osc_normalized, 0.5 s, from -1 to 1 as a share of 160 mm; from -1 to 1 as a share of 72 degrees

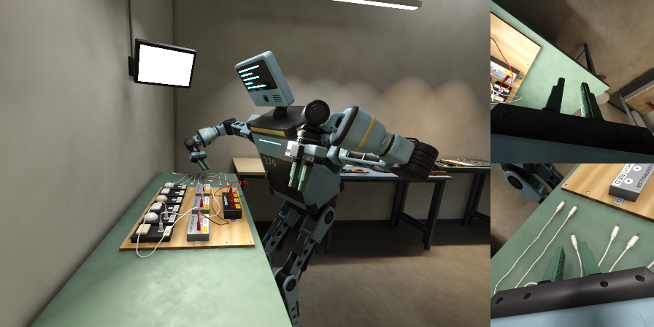R 273 -524 73, -26 71 -65, 94 35 0, 27. L 367 419 244, 20 1 -98, -3 100 0, 27. Base. Camera 849 909 443, -51 -83 -21, -86 51 5

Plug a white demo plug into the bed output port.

[0.015, 0.000, -0.064, 0.001, 0.000, 0.037, 0.51, 0.000, 0.000, 0.000, 0.000, 0.000, 0.000, 0.52, 0.000, 0.000, 0.000]
